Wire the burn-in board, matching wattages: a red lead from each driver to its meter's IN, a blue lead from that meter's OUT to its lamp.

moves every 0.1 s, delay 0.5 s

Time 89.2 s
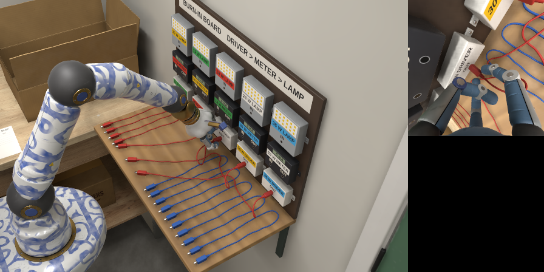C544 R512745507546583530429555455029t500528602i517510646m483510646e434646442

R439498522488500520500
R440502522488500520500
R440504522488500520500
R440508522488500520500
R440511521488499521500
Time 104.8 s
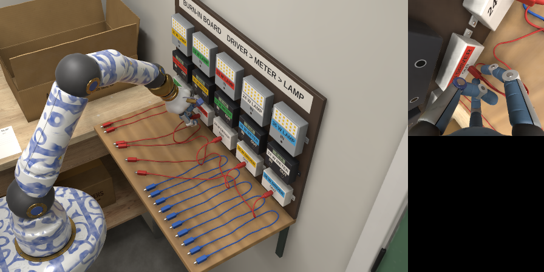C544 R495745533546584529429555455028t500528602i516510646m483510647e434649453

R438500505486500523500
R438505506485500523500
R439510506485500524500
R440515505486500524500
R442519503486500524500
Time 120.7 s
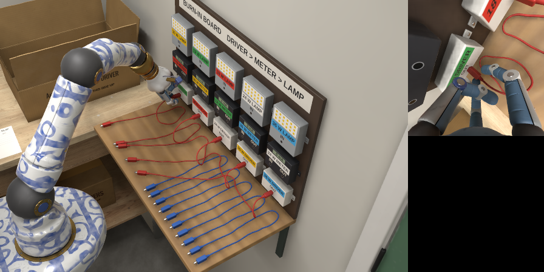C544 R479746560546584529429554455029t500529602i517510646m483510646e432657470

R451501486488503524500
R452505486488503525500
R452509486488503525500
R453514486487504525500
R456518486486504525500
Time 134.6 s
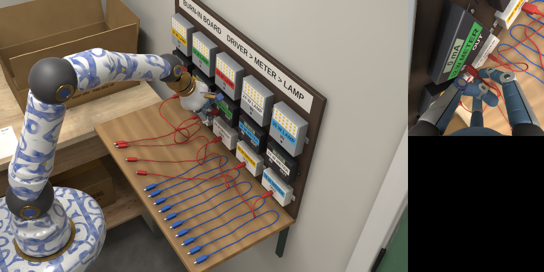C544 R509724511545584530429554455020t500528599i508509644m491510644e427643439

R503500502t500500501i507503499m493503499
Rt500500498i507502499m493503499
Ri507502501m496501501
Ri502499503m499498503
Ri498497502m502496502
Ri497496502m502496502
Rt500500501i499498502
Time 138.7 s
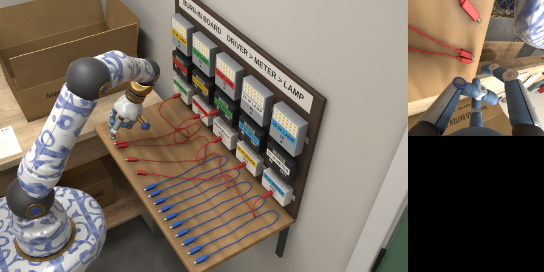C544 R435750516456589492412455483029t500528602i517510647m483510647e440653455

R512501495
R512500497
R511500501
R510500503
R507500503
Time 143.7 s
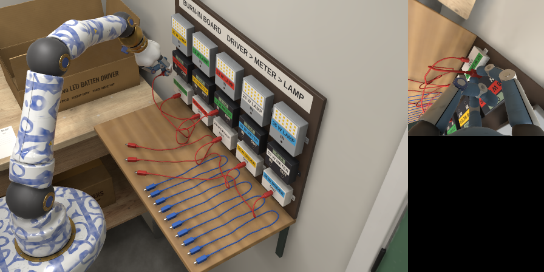C544 R470724563544585529572448546018t500527599i512503643m489502643e414651471

R507501501508500505500
R508500498515500509500
R507500499515500509500
R504501501504500502500
R502501502493500495500
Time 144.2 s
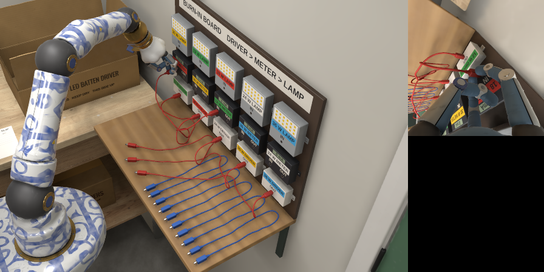C544 R475724566548585522568448552017t500527599i512500642m489498642e416656478

R501501503492500495500
R502501501496501498500
hold
hold
Ri505503499m495504500
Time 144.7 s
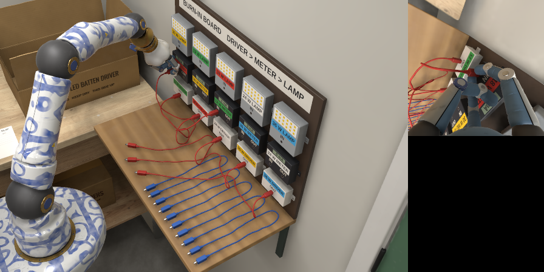C544 R476724566540585534573448544017t500527599i512498642m490497641e419653472

Ri506503499m494504499
Rt500501501i506504499m494504499
R501501500t500501502i506505499m493505500
Rt500501502i503506503m495507504
Ri498505503m500506504
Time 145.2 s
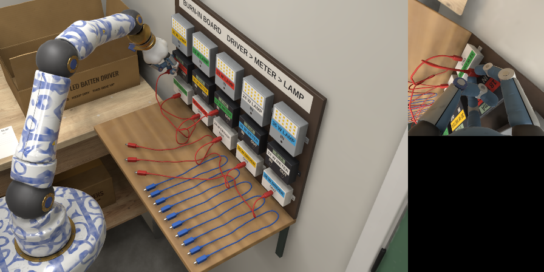C544 R476724566543586529572448547018t500527599i512499642m490497641e418654475

Rt500499498i495502502m505504502
Ri496501502m509506501
Ri494501502m511507501
Ri497502502m510508501
Ri500503503m504509502
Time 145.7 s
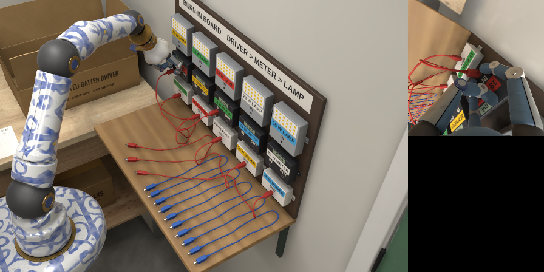C544 R477724567543585529572448547030t500528601i520506642m481504642e418655475

Rt500501501i503505503m497511504
R501499501499499500500i506506503m490511504
R497495499496497502500t500501502i508507502m490508503
R494490496493493504500t500500502i508506500m490505501
R492487493488481499500t500500502i505503498m490502500
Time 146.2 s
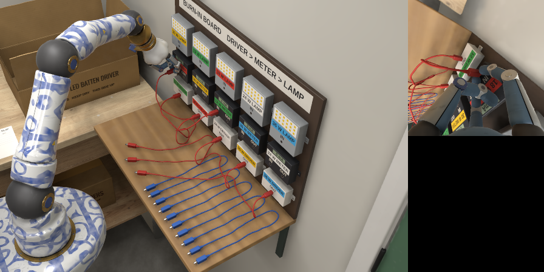C544 R476724566543585528572448546022t500527599i515507646m489507645e418654475

R491486493484468492500i498497498m493498498
R491487492481456486500i495496499m501497499
R491491492478450484500m506498500
R492494493476447483500
R493497495475447483500i498499500m505499500
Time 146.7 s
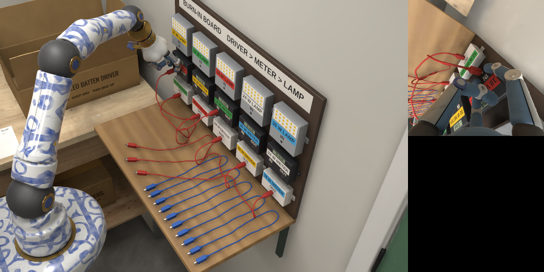C544 R475723565540588526571452552035t500528601i521513648m481513647e419654475

R496498497475447482500i499500501
R499499498475447482500
R501500500475447482500
R502501502475448482500
R503504503474448481500
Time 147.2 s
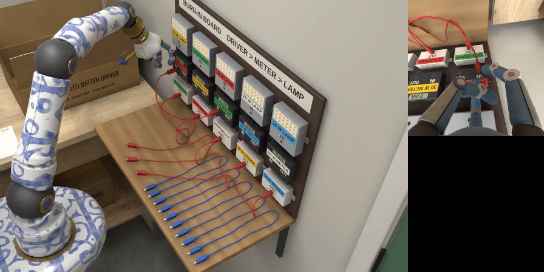C544 R470717561541587526490475596030t500528603i518510646m481510647e419650469

R504507504474448481500
R504510505475451482500
R504513505477455483500
R504514505482465486500
R504514504487475490500
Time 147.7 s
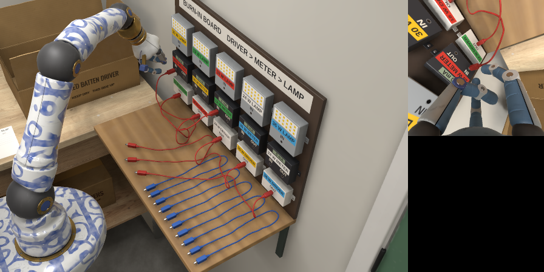C544 R470717561543586528420522555029t500528602i517510647m484510646e421650466

R503508502493486495500
hold
R500500500
hold
Ri493496501m507496501
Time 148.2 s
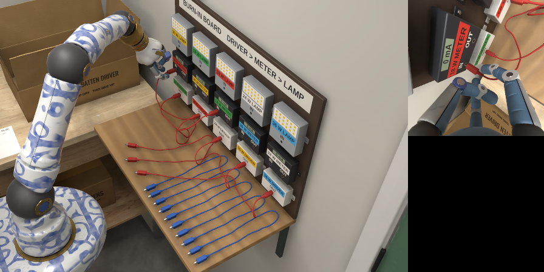C544 R472723564546584529425554463029t500528602i517510647m484510646e426652468

Ri486492493m513492493
Ri486492493m514492493
Ri486492492m514492492
Ri486494491m514494491
hold
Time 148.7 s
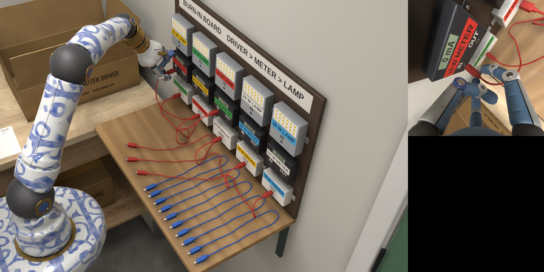C544 R473725564546584530430554454028t500528603i517510647m484509646e427653468

Rt500500498m514496492
Rt500500497
Ri486496493m513497493
hold
hold
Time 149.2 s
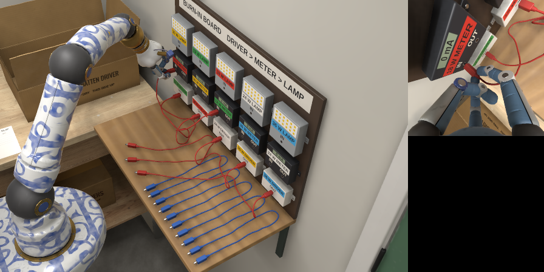C544 R472725564546584530429554455017t500528603i510504645m490503644e427653468

R504499501
R505499502
R508498503
R510498504
R511499504
R511500504
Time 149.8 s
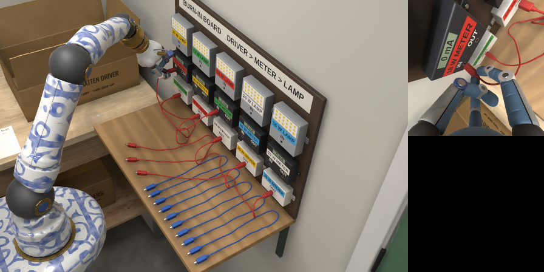C544 R472725564546584530429554455017t500528600i511504644m491503643e427653468

R508500504t500499499i488492493m513492492
R504500502m513491492
R503500501i488491493
Rt500500501
hold
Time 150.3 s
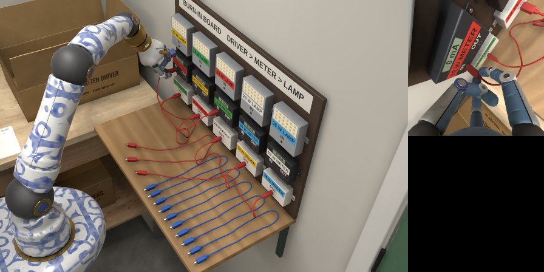C544 R474724565545584529429554454020t500528600i511508645m490508644e428654469

hold
Rt500501502i507504499m494504499
Ri506504499
Ri507503499m493503499
Rt500500498i505502500m492503499
Rt500499498i501500501m496501501
Ri499499502m500499503
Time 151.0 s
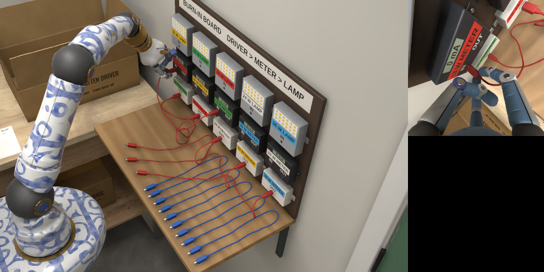C544 R474724565545584530429554454020t500527600i511508645m490508644e428654469

Ri498498502m504497502
Rm503498502
Rt500500501
Rt500501501i500499500
Rt500501502m500499500
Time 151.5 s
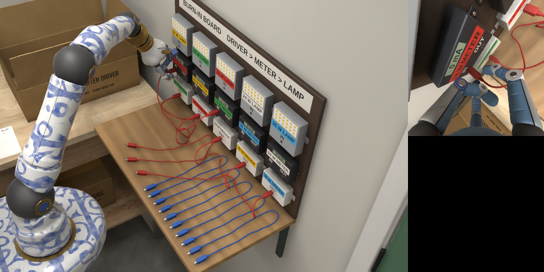C544 R475724566546584530429554455033t500528599i518512645m480512644e429654469

Rt500501502
R500498499
R497492497
R492485494
R484482484500502504500
R479484472501505509500
R477495461501508516500
R476509455501511522500
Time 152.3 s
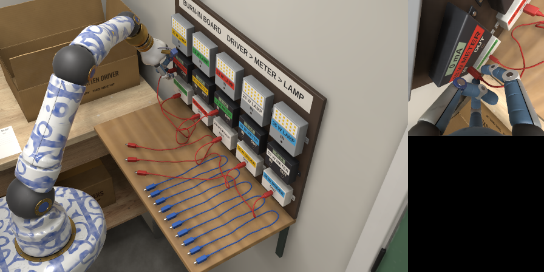C544 R475724565546584530429554455029t500529602i517510647m483510646e429654469

R478520454500514526500
R479525454498516528500
R480528455497517529500
R481531457496517530500
R481534459494517529500
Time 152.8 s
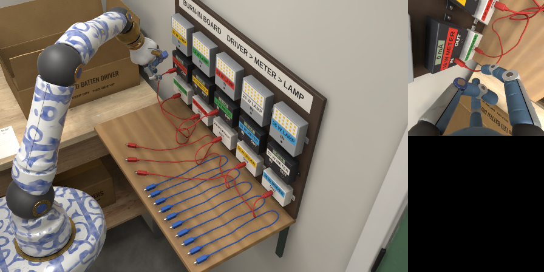C544 R465718552535590528418544462029t500529602i517510647m483510646e424647459

R482536461492517529500
R483536467491516528500
R485533474491515525500
R488527482491512520500
R491519490493508515500
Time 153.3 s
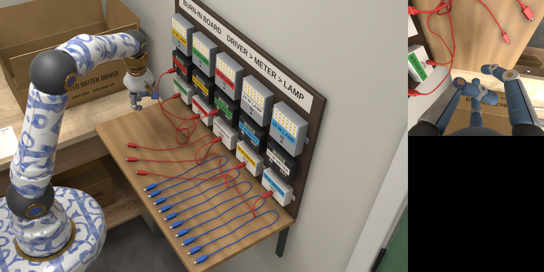C544 R454732529496598520401498488029t500529602i517510647m483510646e424643447

R496511495496504508500
R499504498
hold
hold
R507510499500499501500
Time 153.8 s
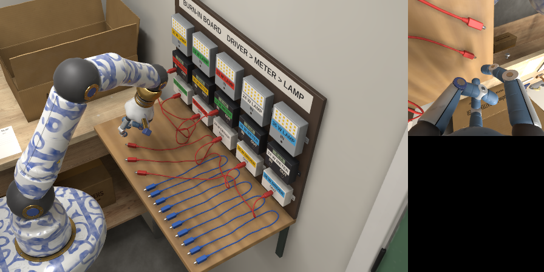C544 R445748515460591511411459517029t500529602i517510647m483510646e436648447

R514520497500498501500
R514523497500498500500
R509518498
R504512499
R502509499
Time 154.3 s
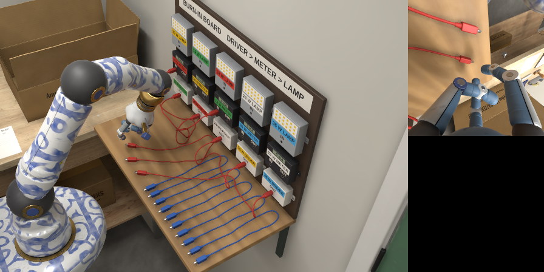C544 R444750514456589510413455520029t500529602i517510647m483510646e439650448

hold
hold
R500500500
hold
Ri494496500m506497500
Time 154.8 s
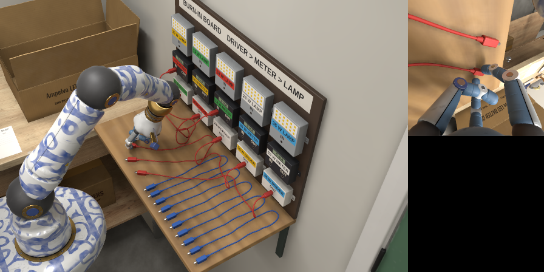C544 R449759513455589509413454518029t500529602i517510647m483510646e446655450

Ri487492493m513493494
Ri487492493m513493493
Ri487493492m513493492
Ri485496492m514496492
Ri485498492m516498492
Rt500499498i485499492
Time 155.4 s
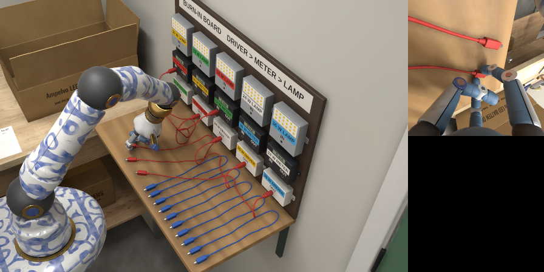C544 R449761513456589509413455518028t500529602i516509647m484509646e446655450

Rt500499497
hold
hold
R501493499499501500500
R502485498498503499500
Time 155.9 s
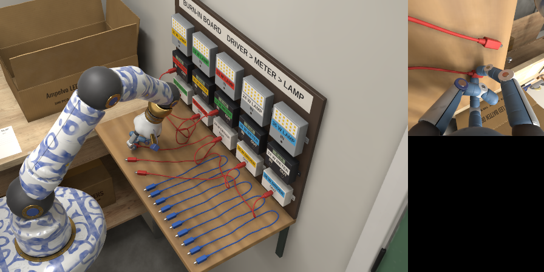C544 R449760513456589509413455518019t500529602i511502643m488503643e446655450

R508475493497510497500
R515467486495517495500
R527462476492526493500
R536461468491533492500
R543464462492537491500
R546468460493537491500
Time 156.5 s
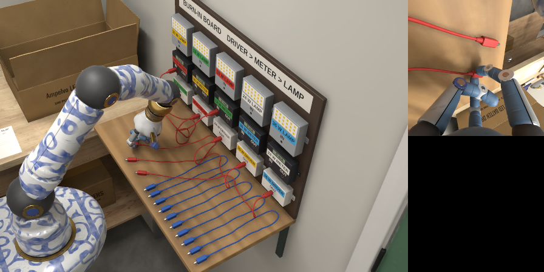C544 R450758513456589509413455520018t500528599i511502643m488503643e445654450

R549472460495538492500
R551476459497538492500
R551479458499539492500
R552481459501539492500
R553483460503539493500
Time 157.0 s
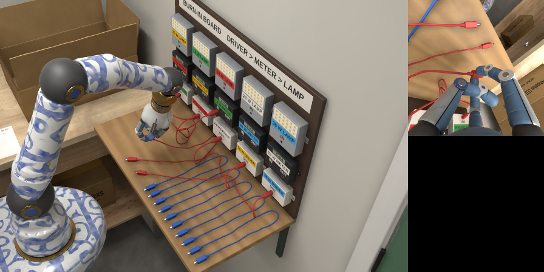C544 R463741502472595514425469558018t500528599i511502643m488503643e429644440

R554486460505538493500
R555488460507538493500
R556491462509538493500
R555495467512537494500
R552498471514536494500
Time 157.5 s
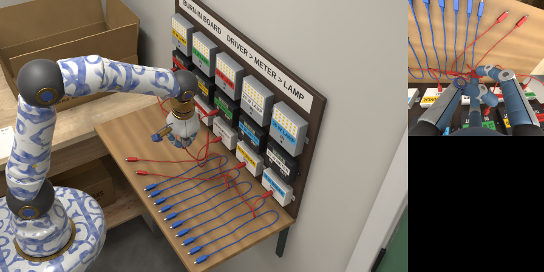C544 R492727480500598520484480597018t500528599i511502643m489503643e422641434

R544503479514532494500
R535506488512527495500
R525507496510520496500
R515507502507512498500
R506504503503506498500
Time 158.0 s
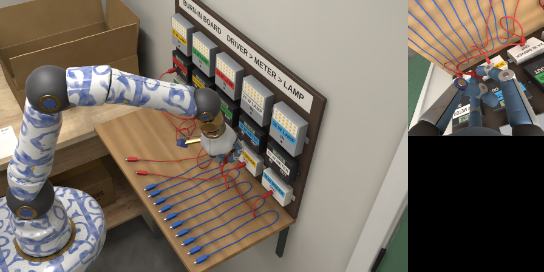C544 R522722461526593525545465582018t500528599i511502643m489503643e428642431

R502502502501502499500
hold
hold
R505500504498502502500
R509500507497504503500
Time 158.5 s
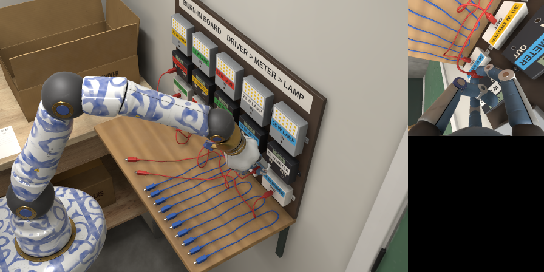C544 R539724455542586528572449548018t500528599i511502643m489503643e435645430

R511500508498503503500
R509500506498501501500
R507500505493500496500
R506501506490500493500
R506501506498500498500
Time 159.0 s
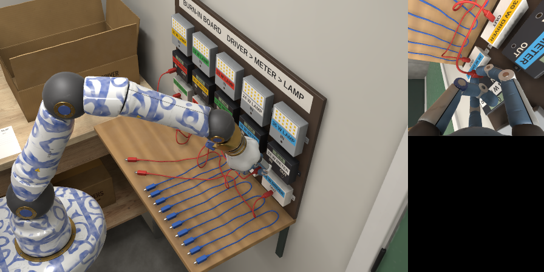C544 R540724456543586527573449546018t500528599i511502643m489503643e436645431

R506501503508500505500
R506501500515500509500
R505501500515500508500
R504501502504499502500
R502501503493499495500
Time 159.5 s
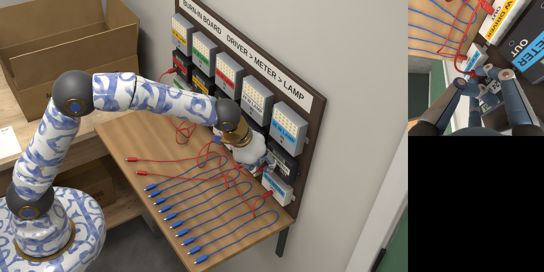C544 R544724458545587518573452548017t500528599i511500642m489501643e438647435

R501500504492500494500
hold
hold
Rt500500501i504504500m496504500
R502501502t500500502i506504499m494503499
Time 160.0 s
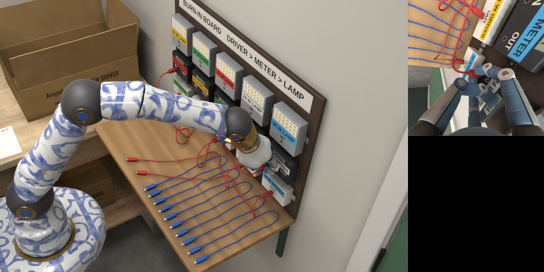C544 R545724459537588531578453541018t500528599i511498642m489499642e443650431

Rt500501502m494504499
Ri506503499m494503499
Rt500500498i505506503m495506503
Ri500506504m500505504
Ri496504503m503504503
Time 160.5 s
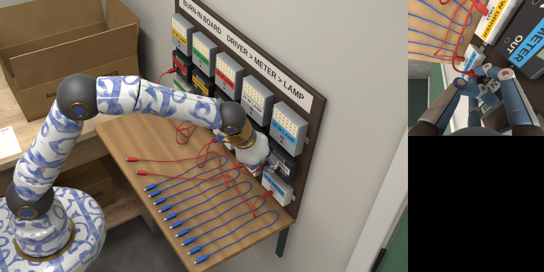C544 R545724459542588524576452544018t500528600i512498641m488499642e441648433

Ri497502502m503502502
Ri496502502m502502502
Rt500500501i495503502m502502502
Ri495504502m503502502
Rt500500502i498505502m502503502
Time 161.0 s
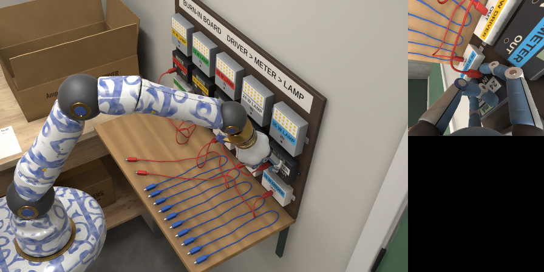C544 R545725459542587525575452544030t500528600i519505642m481505642e441648433

Rt500500502i502507502m500503502
R501500500i506508502m498503501
R498496498500501502500i508508501m497503499
R493490496502503505500i508507501m495503499
R490486495508515507500i508505500m497500499
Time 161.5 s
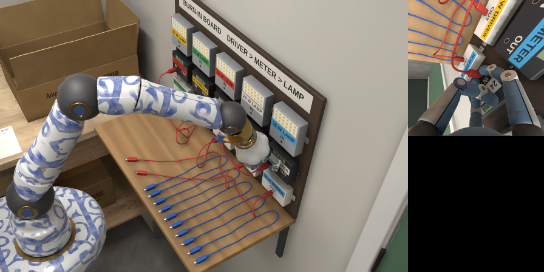C544 R545725459542587525575452544025t500528600i513508646m484509646e441648433

R490485495514530509500i503499499m500498499
R489487495520542511500i497496499m502498500
R488490495524549512500i495496500
R489493495525552514500i495497500
R492496496526553515500
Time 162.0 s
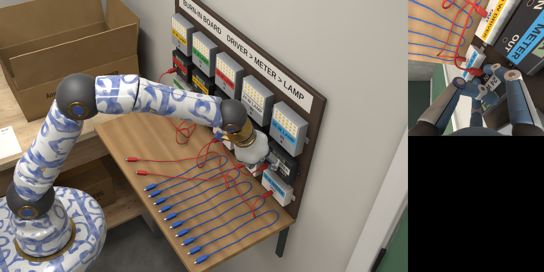C544 R543722458539589525579454540034t500528602i520514647m482512647e440648433

R496498498527554515500
R498499499527553514500
R500500500527553515500
R502502501527552515500
R505504502528552515500
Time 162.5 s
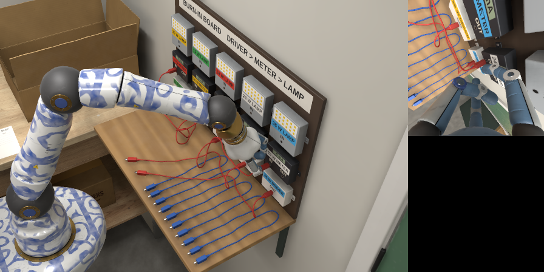C544 R538717456541588526588470464030t500528602i518511647m483510646e433645434

R506506502528552515500
R506509503527549515500
R506513503525545513500
R507515502520537511500
R506514502515527508500
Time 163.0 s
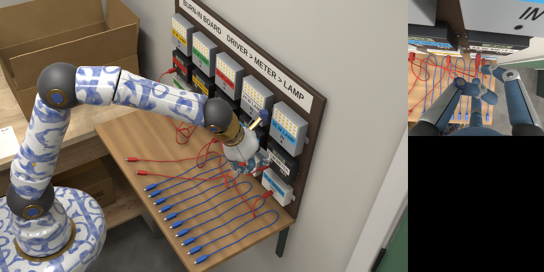C544 R537717455543586528509527404029t500528602i517510646m483510646e431644436

R504509502508515505500
R501503501503506501500
hold
hold
R500500500i494496500m507496500
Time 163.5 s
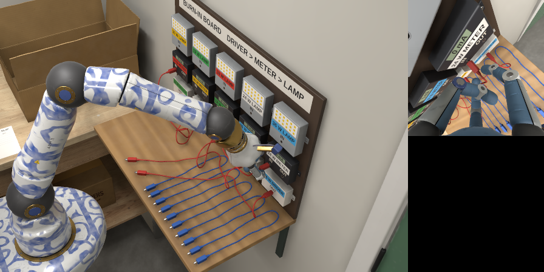C544 R541723457545584529435554446029t500528602i517510646m483510646e434646440

Ri487492493m513492493
Ri486492493m514492493
Ri487492492m513492492
Ri486493491m514494491
Ri486495491
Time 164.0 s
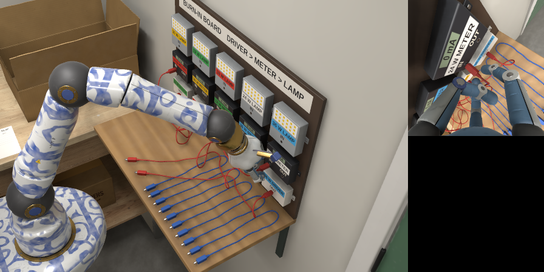C544 R541724457546584529430555455028t500528602i516510647m483510647e435646441

hold
Rt500500498i487496493m513497493
Rt500500497
hold
hold
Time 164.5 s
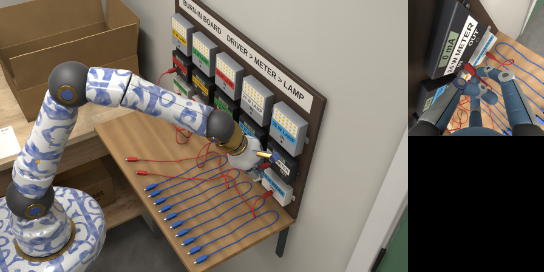C544 R541724457546584529430555455016t500528602i509503643m491503643e435646441

hold
R503500502
R505499503
R507499505500499500500
R508499507
R509500507500500500500
R510500508
R508501506i490492494m511493494
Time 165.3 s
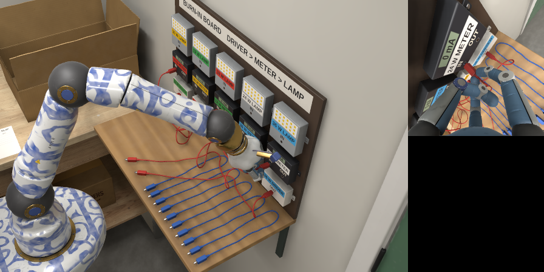C544 R541724457546584529430555455016t500528599i509504643m491503643e435646441

R504501503i489492494
hold
R503500503t500500501m511493493
R503500503
hold
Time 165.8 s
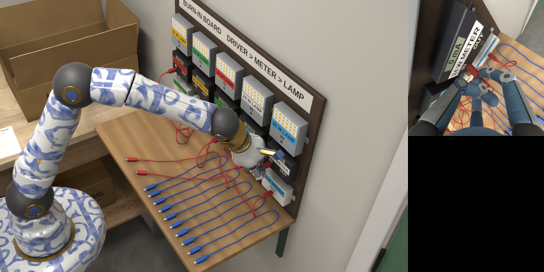C544 R543724458545584529429554454020t500528599i509509644m491509644e437648442

Rt500500502i503502499m496502499
Ri506504499m494504499
Ri506503499m493503499
Rt500500498i507502499m493503499
Ri508502499m495502500
Ri503500502m498500502
Ri498497502m501498502
